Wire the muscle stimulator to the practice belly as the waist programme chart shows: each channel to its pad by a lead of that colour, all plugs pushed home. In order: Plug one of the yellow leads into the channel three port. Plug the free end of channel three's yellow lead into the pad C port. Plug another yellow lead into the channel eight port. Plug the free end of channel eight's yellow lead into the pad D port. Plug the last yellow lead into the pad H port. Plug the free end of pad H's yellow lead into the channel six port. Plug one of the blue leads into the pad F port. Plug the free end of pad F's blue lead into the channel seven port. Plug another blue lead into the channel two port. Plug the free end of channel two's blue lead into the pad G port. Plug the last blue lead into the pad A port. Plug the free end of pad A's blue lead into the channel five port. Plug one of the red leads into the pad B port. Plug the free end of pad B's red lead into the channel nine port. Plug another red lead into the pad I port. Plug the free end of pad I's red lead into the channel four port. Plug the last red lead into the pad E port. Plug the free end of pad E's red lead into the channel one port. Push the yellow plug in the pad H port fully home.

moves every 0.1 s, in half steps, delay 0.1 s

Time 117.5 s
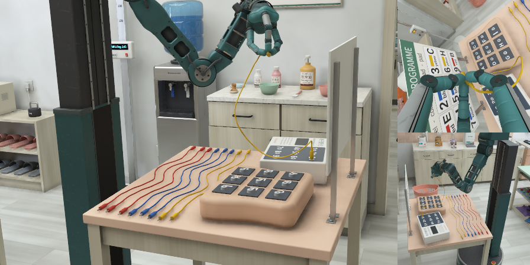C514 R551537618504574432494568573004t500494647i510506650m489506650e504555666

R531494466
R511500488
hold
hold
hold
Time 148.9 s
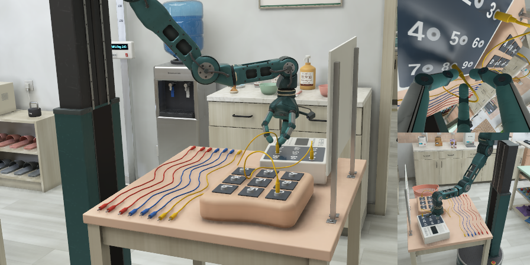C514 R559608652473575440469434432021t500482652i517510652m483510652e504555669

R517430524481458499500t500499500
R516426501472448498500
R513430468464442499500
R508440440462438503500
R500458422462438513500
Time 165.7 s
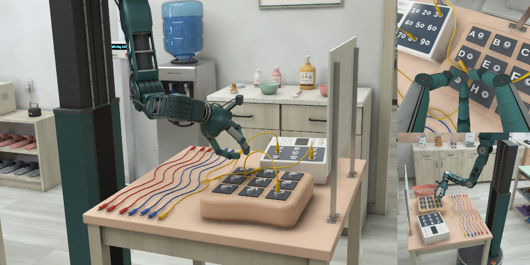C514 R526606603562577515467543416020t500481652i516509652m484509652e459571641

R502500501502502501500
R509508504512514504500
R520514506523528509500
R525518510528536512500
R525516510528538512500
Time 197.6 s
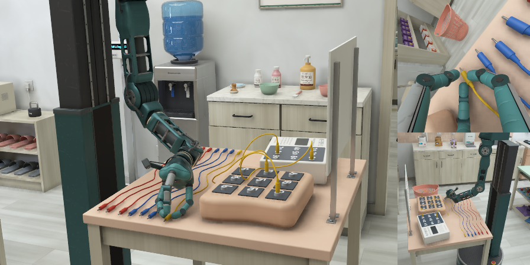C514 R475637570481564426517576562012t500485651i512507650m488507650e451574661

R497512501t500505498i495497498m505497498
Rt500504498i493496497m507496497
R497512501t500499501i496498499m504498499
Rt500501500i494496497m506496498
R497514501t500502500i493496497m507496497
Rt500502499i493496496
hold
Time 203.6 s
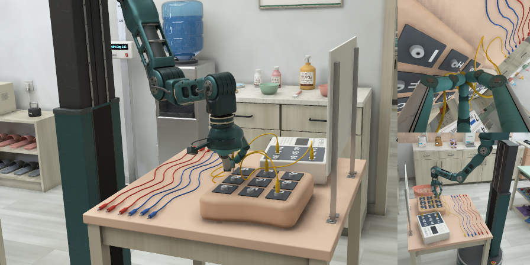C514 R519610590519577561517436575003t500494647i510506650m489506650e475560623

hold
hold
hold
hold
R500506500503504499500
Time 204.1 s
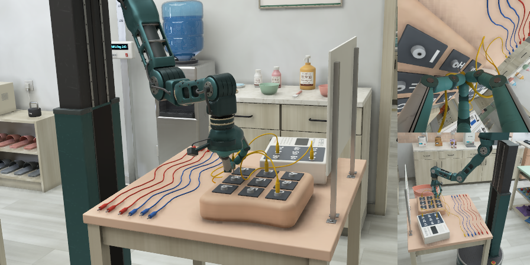C514 R518610589519577561517436575003t500494647i510506650m489506650e475560623

R500510500506506502500
R498510499
R498508499
R500510500
R500510500
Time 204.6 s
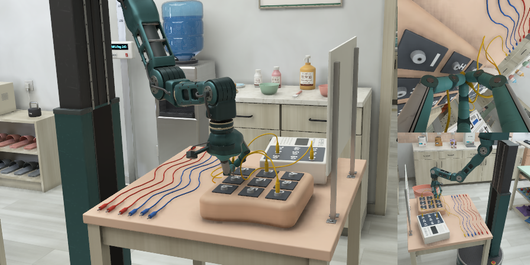C514 R518613589520575563519434573003t500494647i510506650m489506650e475559622

R500506500
R500504500
hold
hold
Rt500496502i497498498m503498498
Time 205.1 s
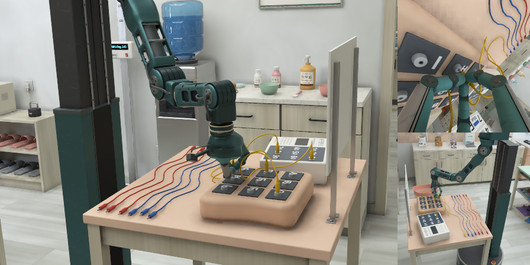C514 R518614589520575563519434573002t500494647i509505650m490506649e475559622

Rt500492504i502501501m498501501
Rt500495503i499499499m501499500
Rt500502499i492496496m507496496
R500504500t500510495i486492492m514492492
R500506500t500510495i487493492
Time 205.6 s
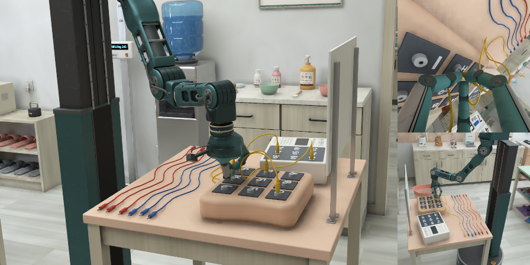C514 R518614589520575563519434573001t500490649i507504648m492504648e475559622

R502508501t500498504i504502505m496502505
R501508503i503502505m497502505
R501506503t500499503i502501504m498501504
Rt500504501i497499501m502499501
Rt500505500i495497500m504498500
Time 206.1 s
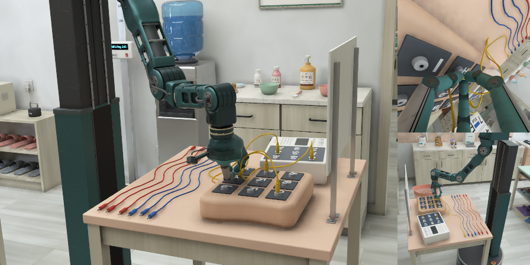C514 R519616590520575563519434573004t500490653i509505653m491505653e475559622

R500500500t500505500m505497500
Rt500503498i496498498m503498498
R497492501496500502500i497498497
R489474502488500506500t500497498i502501498m498501498
R488452504479498510500t500492499i507504499m493504499
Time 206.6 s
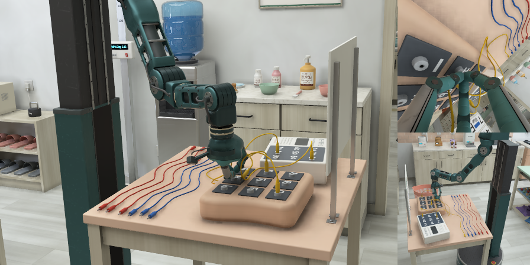C514 R518615590519577561520436574000t500492653i507504653m492504653e475560624

R495432504469500513500t500489500i509505500m492505500
R514426505463502515500
R537434503460504516500
R548454501462506513500t500499500
R544480499469504510500
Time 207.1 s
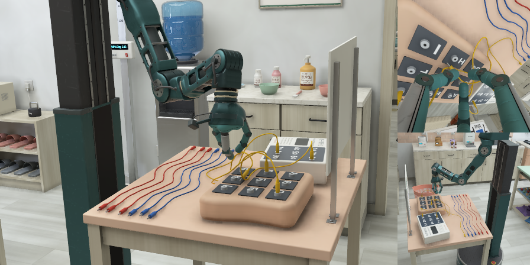C514 R521599590510594533528465590020t500481653i516509653m484509652e480562632

R530498499479502505500
hold
R502500501497500501500
R498500499
hold
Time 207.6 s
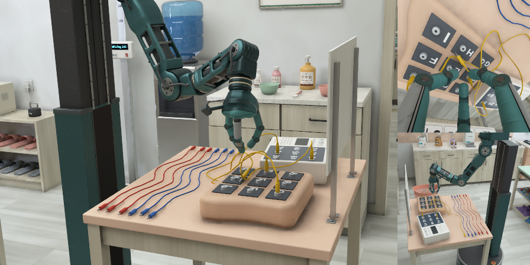C514 R526598589507598521530478593021t500481652i516509653m484509652e482562634

R502498501498502503500
R504494508489506512500
R509492516479514520500
R513498526467524523500
R518506534458526525500
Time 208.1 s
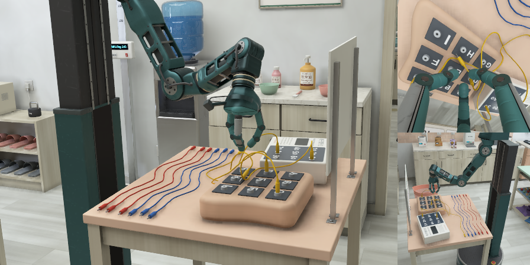C514 R527597591498599510539491592021t500481652i516509653m484509652e486562639

R519514540454524524500
R518518534455518520500
R514520522462514513500
R508516510475508505500
R503508502488504499500
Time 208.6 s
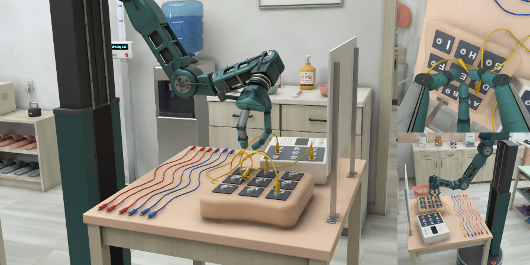C514 R531600598481595474553532579021t500481652i516509653m484509652e490563649

hold
R500500500500500500500
hold
R495510494502506501500t500499500i501501500m498501500
R483528476502518501500
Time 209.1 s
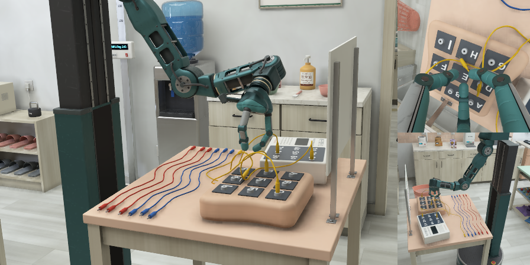C514 R531601598481594472554534577021t500481652i516509653m484509652e490563649

R476544464500524500500
R479552464499522502500t500499500
R485548475499516502500
R496536492
R501526503
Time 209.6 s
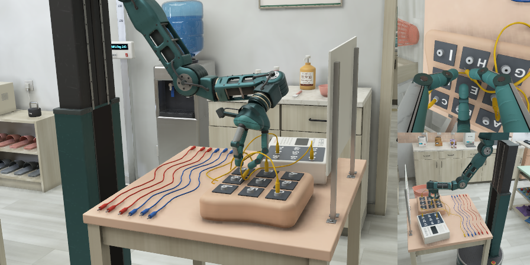C514 R526613590475594475566535567024t500480652i517510653m482510652e492560644

R504518505
R503514502
R503514502
R503512502
hold
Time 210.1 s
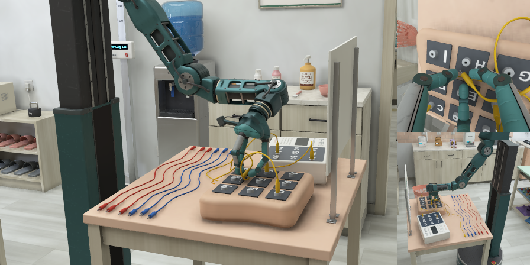C514 R527617591475594475566535567024t500480652i517510653m482510652e493560644

Rt500505500i495497500m504498500
hold
Rt500505500i495497500m504498500
Rt500505500i495497499m504498500
Rt500505500m504498500
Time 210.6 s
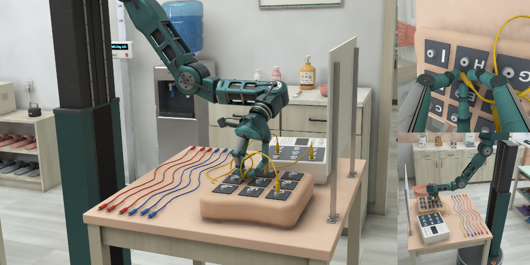C514 R527618592475594475566535567014t500485652i513507653m486508652e493560644

Ri499499500m504497500
Rt500501499i496498498m504498498
Rt500504497i491495495m508496495
Rt500507495i487492492m512493492
hold
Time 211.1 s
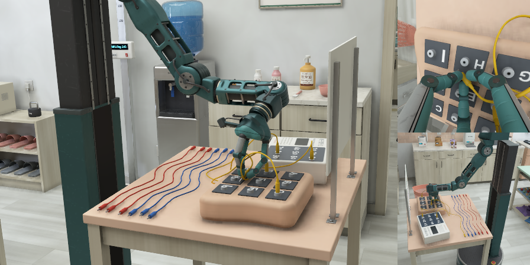C514 R527618592475594475566535567007t500491650i511506652m488507652e493560644

hold
Rt500503499i487493493
R500498500t500502499
R500494500
R500488500m512494493
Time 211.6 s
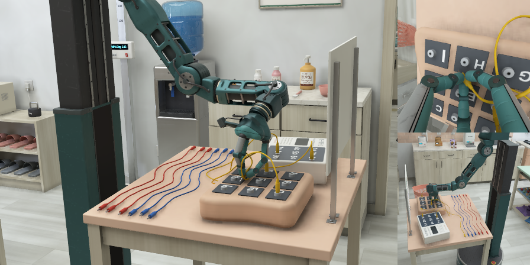C514 R527617592475594475566535567006t500492650i510506652m488507652e493560644

R500482500t500504498m511493494
R500474500
R500468500
R500470500
hold
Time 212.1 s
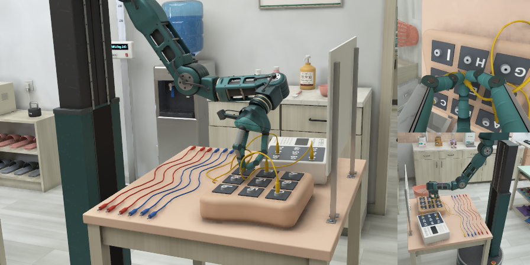C514 R527611591476594475566535567005t500493649i510506652m488507652e492560644

hold
R500500500
hold
R497496501506500499500t500506497i484491490m515492491
R493490500515498496500m515491491
R490486498528494491500
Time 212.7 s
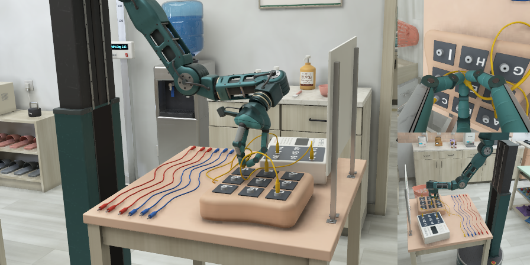C514 R527610592476594478566533568005t500493649i510506652m488507652e492561644

R483484496539486486500t500506497i483491490
R479486492548480480500m516491490
R476490488556476476500
R478492487559474471500
R478494487556472466500
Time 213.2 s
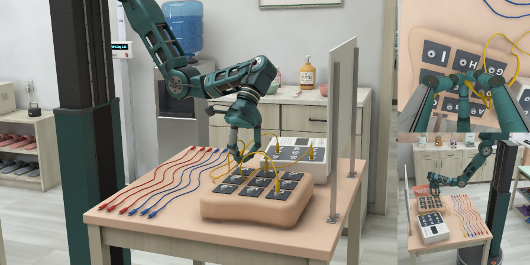C514 R522607591493598516555490583004t500493649i510506652m488507652e484561634

R480492491550472464500
R483490496541476465500
R490494498531482470500
R494506498519490479500
R498518499511494488500
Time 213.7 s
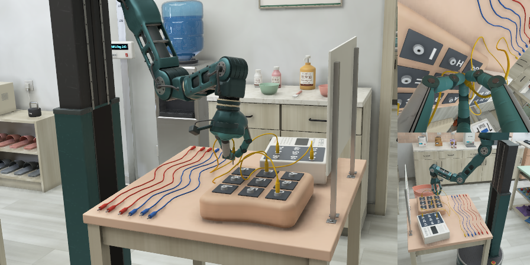C514 R519605590512584552528446580004t500493649i510506652m488507652e477560625

R500534500i483491489
R502534501i483491489
R500520500i483491489m516492490
Ri483491489
R499500502i483491489
